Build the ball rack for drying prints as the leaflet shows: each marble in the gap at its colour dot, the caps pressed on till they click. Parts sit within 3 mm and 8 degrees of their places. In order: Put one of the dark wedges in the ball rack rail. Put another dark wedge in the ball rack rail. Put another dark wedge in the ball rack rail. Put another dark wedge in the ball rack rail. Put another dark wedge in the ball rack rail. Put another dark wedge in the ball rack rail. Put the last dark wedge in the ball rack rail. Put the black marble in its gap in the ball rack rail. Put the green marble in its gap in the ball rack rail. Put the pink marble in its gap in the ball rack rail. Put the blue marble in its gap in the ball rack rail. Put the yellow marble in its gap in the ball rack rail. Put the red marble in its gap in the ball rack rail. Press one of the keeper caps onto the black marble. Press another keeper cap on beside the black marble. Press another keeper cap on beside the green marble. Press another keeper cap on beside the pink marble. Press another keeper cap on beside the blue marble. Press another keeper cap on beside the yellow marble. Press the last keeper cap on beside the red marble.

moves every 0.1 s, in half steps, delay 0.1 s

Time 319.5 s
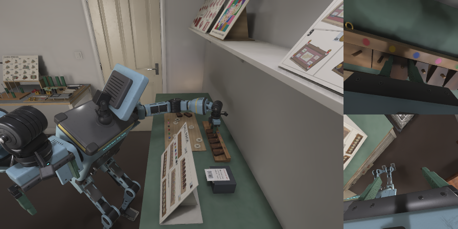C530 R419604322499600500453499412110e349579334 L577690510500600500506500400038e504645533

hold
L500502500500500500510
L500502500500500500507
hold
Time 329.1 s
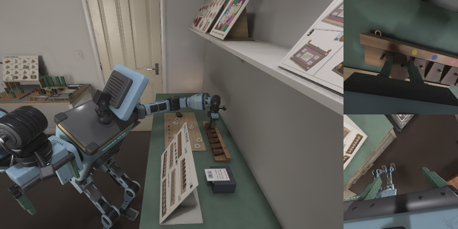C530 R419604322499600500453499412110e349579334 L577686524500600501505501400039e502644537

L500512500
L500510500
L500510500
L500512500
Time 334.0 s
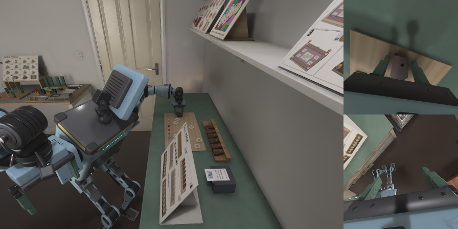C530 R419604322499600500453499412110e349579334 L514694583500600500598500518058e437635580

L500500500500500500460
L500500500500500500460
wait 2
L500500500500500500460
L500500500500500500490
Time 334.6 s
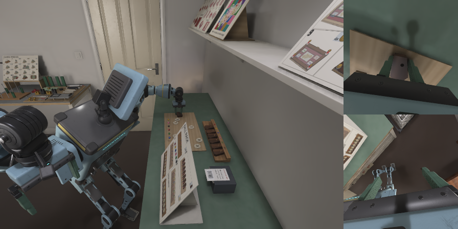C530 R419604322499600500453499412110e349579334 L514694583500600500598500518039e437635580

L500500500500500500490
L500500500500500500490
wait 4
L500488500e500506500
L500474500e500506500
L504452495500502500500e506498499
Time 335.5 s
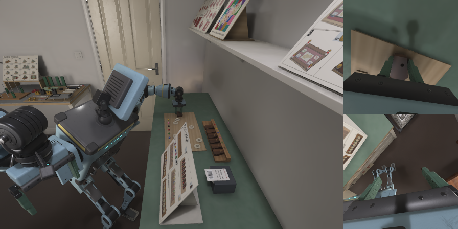C530 R419605322499600500453499412110e349579334 L514693583500600500598500518039e437635580

L514436488500508500500e517494498
L539442472500530500500e545500494
L566458455500552500500e573504488
L586472438499566502500e590506479
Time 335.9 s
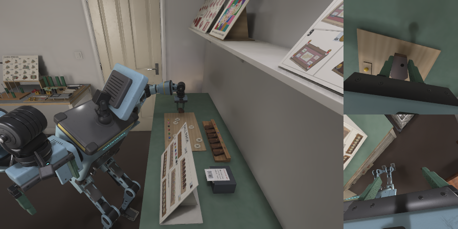C530 R419604322499600500453499412110e349579334 L522680577500600500600500496039e445635579

L595482430499574502500e602512470
L599490428500578500500e606518461
L601496429500578500500
L600502426500580500500
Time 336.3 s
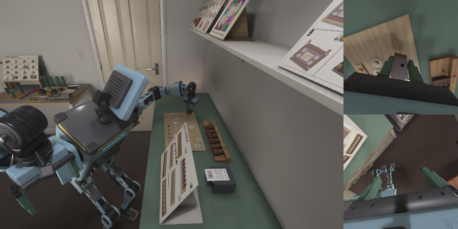C530 R419604322499600500453499412110e349579334 L543677562499600500581500442039e469639571

L602504424498580499500
L599510428498578499500
L593516433500574500500
L582520440501566498500
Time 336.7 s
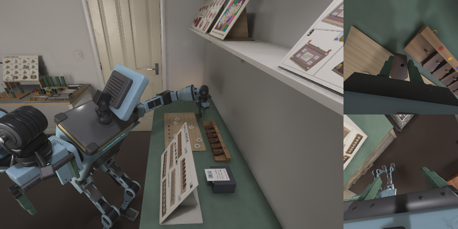C530 R419604322499600500453499412110e349579334 L562678548499600499542500409039e485641558

L569520450501554498500
L549516467501538498500
L530512481500524500500
L513506493500510500500
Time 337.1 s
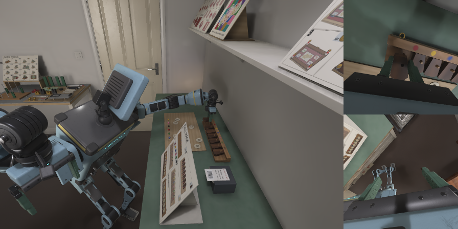C530 R419604322499600500453499412110e349579334 L575681538499600500507500400039e499642542

hold
hold
L500500503
hold
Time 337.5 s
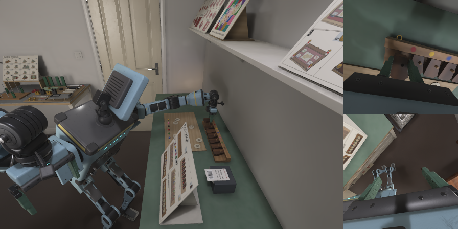C530 R419604322499600500453499412110e349579334 L576682538499600500504500400039e501642539

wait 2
L500502500
L500506500498500499500
L502510501
L502512501501498498500
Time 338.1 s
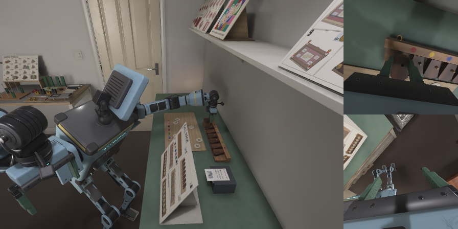C530 R419604322499600500453499412110e349579334 L576682537500600500504500400039e500642539

L500512500
L500510500
L500510500
L500512500
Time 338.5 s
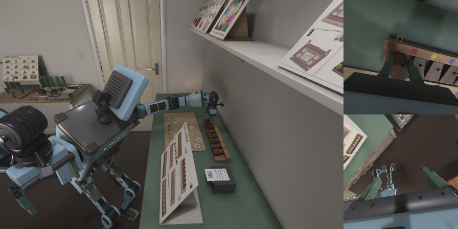C530 R419604322499600500453499412110e349579334 L577685538500600500505500400039e500643540

L500512500
L500510500
L500510500
L500512500
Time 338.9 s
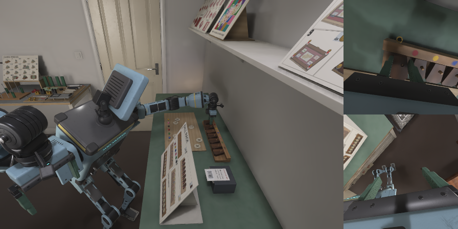C530 R419604322499600500453499412110e349579334 L577687538500600500505500400039e500644540

L500512500
L500510500
L500508500
L500506500
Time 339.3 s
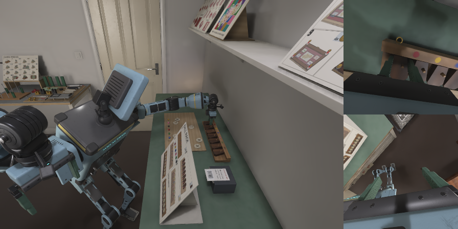C530 R419604322499600500453499412110e349579334 L577690538500600500505500400039e500645541

hold
hold
L500502500500500500510
L500502500500500500508
hold
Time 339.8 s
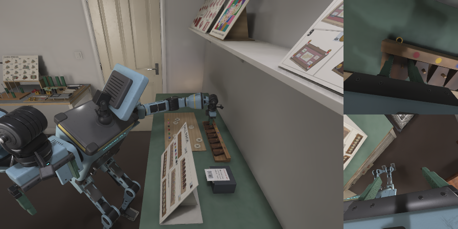C530 R419604322499600500453499412110e349579334 L577690538501600500505500400043e499646541

hold
L500498500
L500488500
L499472502
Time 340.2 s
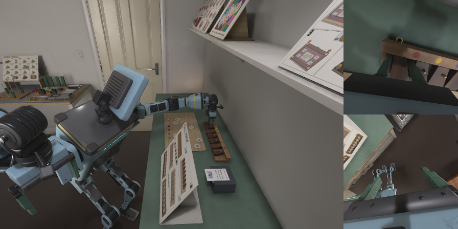C530 R419604322499600500453499412110e349579334 L577690538501600500505500400047e499646541

L496450499e502474501
L486436499
L458448498
L434468497
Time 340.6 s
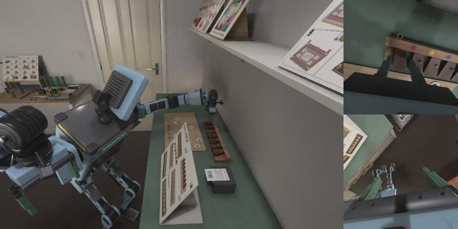C530 R419604322499600500453499412110e349579334 L574679537501600500505500400047e499641542

L412482495499502502500
L399488493
L388494491
L381496491499500502487
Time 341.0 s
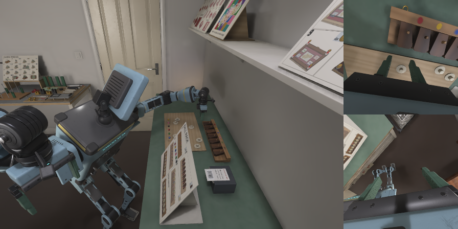C530 R419604322499600500453499412110e349579334 L551676536501600500504500400047e481641562

L377498493499502502500
L378500491
L376502490e406486546
L376504490499502502500
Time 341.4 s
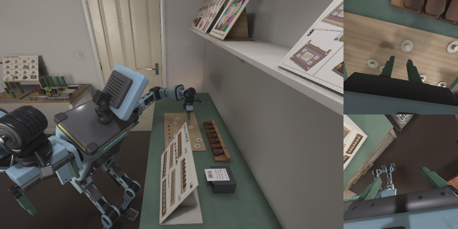C530 R419604322499600500453499412110e349579334 L528676534501600500503500400034e465637572

L381514491
L388528491
L402538492
L418542495e428496508
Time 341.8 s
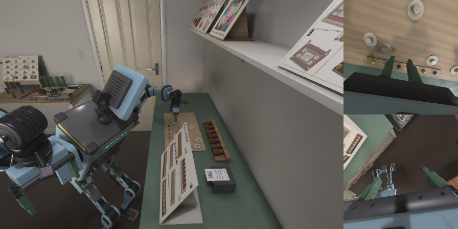C530 R419604322499600500453499412110e349579334 L503680533501600500503500400034e444634579

L440536496500502503500
L461524498
L480512497500500500500
L491504498
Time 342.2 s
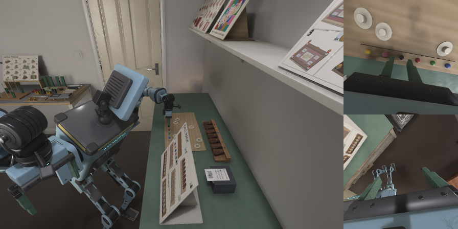C530 R419604322499600500453499412110e349579334 L491687532500600500502500400034e431633581

L497502500
hold
hold
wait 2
L504504498
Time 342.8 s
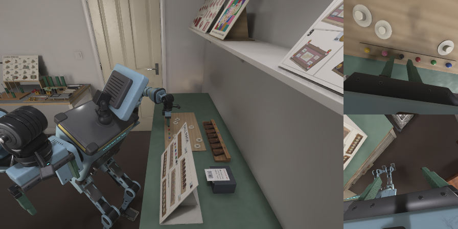C530 R419604322499600500453499412110e349579334 L491687532500600500502500400034e430633581

L507510498
L506522499
L504528501
L502524501
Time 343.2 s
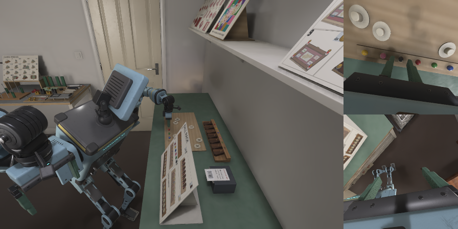C530 R419604322499600500453499412110e349579334 L492690531500600500502500400034e432633580

L500516500
L498508499
hold
L500500500
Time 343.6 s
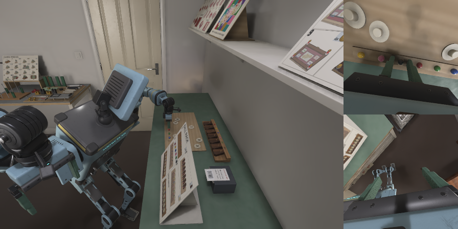C530 R419604322499600500453499412110e349579334 L492693531500600500502500400034e432633580

L500500500500500500466
hold
hold
hold
hold
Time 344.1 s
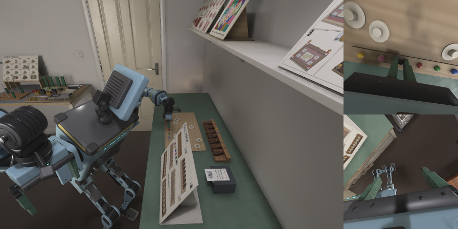C530 R419604322499600500453499412110e349579334 L492693531500600500502500400014e432633580

hold
L500486500
L503472500e503504500
L511456493500502500500e520508498
L523446480500504500500e544510496
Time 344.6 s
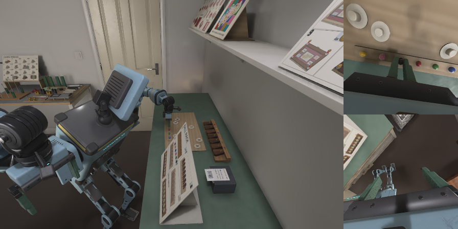C530 R419604322499600500453499412110e349579334 L492690531500600500502500400014e432633580

L549452460500508500500e580510491
L575464442500512500500e618514478
L594476428502514501500
L600484420500516500500
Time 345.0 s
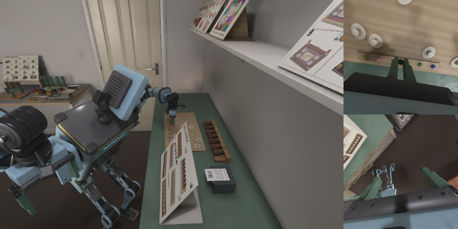C530 R419604322499600500453499412110e349579334 L502680524500600500496500400014e448636578

L601494419500518500500
L603498420500518497500
L601502419500518497500
L601502419500518500500e599516412
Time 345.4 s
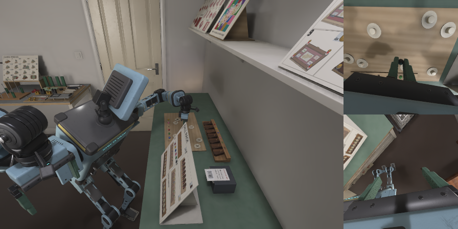C530 R419604322499600500453499412110e349579334 L527678504500600500481500402014e483642561

L604502419500518500500
L604502421500518497500
L603504420500518497500
L603504420500518497500
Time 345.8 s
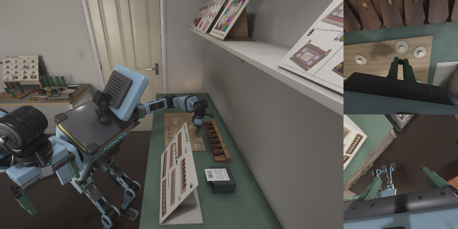C530 R419604322499600500453499412110e349579334 L549678486499600500468500405014e501644538

L600508423500518497500
L592514430500516497500
L579516440501512498500
L566520450501510498500
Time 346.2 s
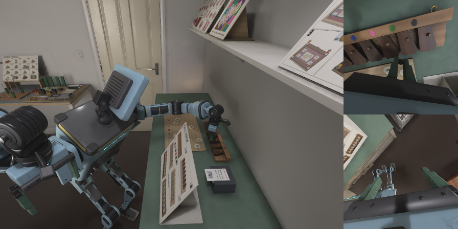C530 R419604322499600500453499412110e349579334 L567679471499600500458500409014e509643519

L552518462500508497500
L538514477500506497500
L524506488500504497500
hold
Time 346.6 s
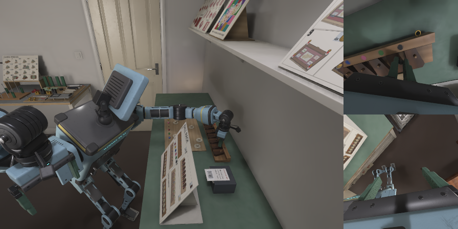C530 R419604322499600500453499412110e349579334 L579683462500600500452500412014e512640497

hold
L500502503
L502502501
hold
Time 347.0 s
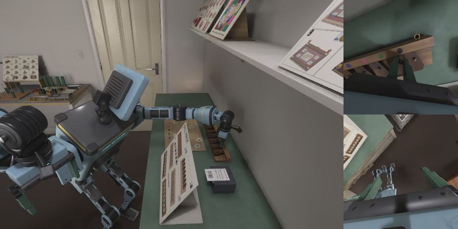C530 R419604322499600500453499412110e349579334 L580683462500600500452500413014e512640497

hold
hold
L498506499
L497514498
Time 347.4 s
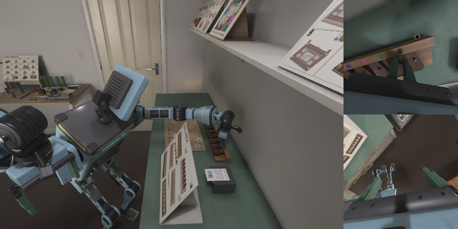C530 R419604322499600500453499412110e349579334 L580683461500600500452500413014e512640497

L498518499
L500516500
hold
hold
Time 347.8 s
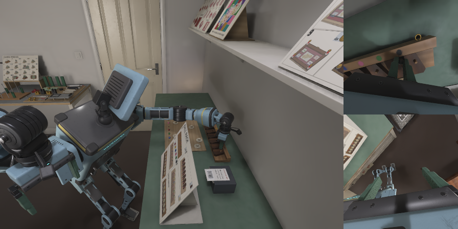C530 R419604322499600500453499412110e349580334 L580686461500600500452500413014e512642497

L500500500
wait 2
L500500500500500500510
L500500500500500500507
hold
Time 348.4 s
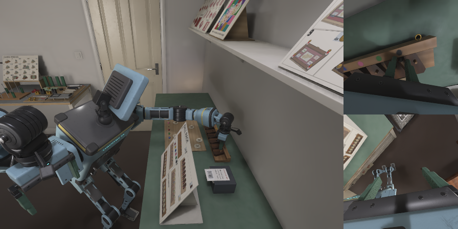C530 R419604322499600500453499412110e349580334 L580686461500600500452500413024e512642497

hold
L500494500
L500480500
L492466504500498500500
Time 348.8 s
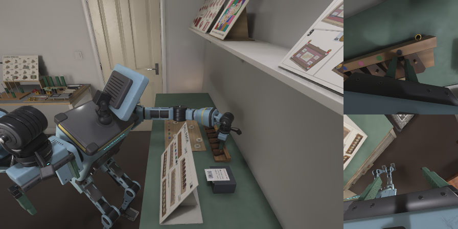C530 R419604322499600500453499412110e349580334 L580685461500600500452500413021e512642497

L480456510500496500500
L463460522500492500500
L444472533500488500500
L432484538500486500500
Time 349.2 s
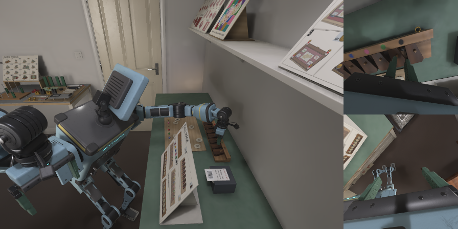C530 R419604322499600500453499412110e349580334 L572677466501600500457500410021e511641510

L421488543500482500500e477504601
L410492547499480502500e469492605
L401494552499478502513
L392498558500476503500
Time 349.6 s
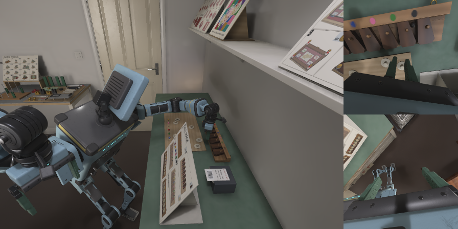C530 R419604322499600500453499412110e349580334 L556675474501600500468500405021e506641527

L385500560500474503500
L384500562499474502500
L384498562500474500500
L382502560502474501500
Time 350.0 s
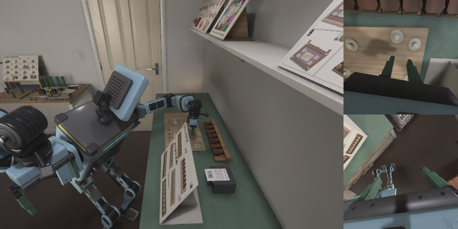C530 R419604322499600500453499412110e349580334 L531675487501600500486500401034e494642549

L383508559501474506500
L387520557500476513500
L395532553498480519500
L409542546497482523500
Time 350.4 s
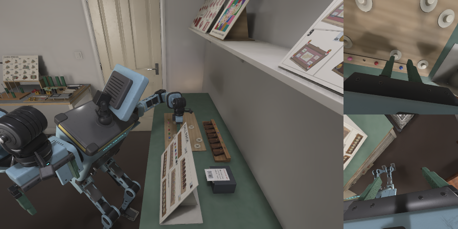C530 R419604322499600500453499412110e349580334 L504679501494600499506500400034e472640569

L427540535497486523500
L452530523499490517500
L473518512500494510500
L489508504
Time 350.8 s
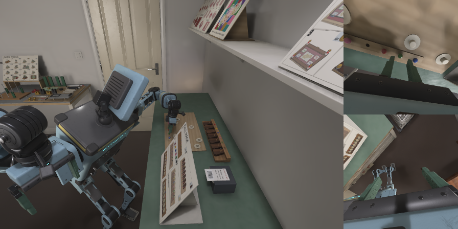C530 R419604322499600500453499412110e349580334 L493686506482598497514500401034e463638573

hold
hold
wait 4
L500506500
L503512500
